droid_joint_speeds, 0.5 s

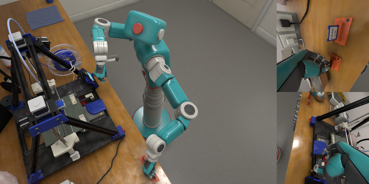R joints 120 10 -81 92 -79 79 -151, 311 77 180, -15 -17 -97, 52 82 -23, 6, tips 11 20 72, 11 42 73, 4 28 49, -7 27 43, -14 25 39. L joints -44 68 61 88 -125 67 155, 228 533 34, -31 52 -80, -95 -13 28, 0, tips 10 -27 83, 15 -36 80, 1 -33 79, -7 -26 44, -13 -23 40. Torso joints 235. Camera 339 696 921, -17 -55 -82, -95 31 -1

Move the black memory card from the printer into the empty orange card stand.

[0.00, -0.01, 0.00, -0.01, 0.00, 0.00, 0.00, 0.91, 0.000, 0.000, 0.000, 0.000, 0.000, 0.000, 0.000, 0.000, 0.000, 0.000, 0.000, 0.000, 0.000, 0.000, 0.000, 0.01, 0.00, -0.08, -0.03, -0.01, -0.08, 0.03, 1.00, 0.000, 0.000, 0.000, 0.000, 0.000, 0.000, 0.000, 0.000, 0.000, 0.000, 0.000, 0.000, 0.000, 0.000, 0.000, 0.000]
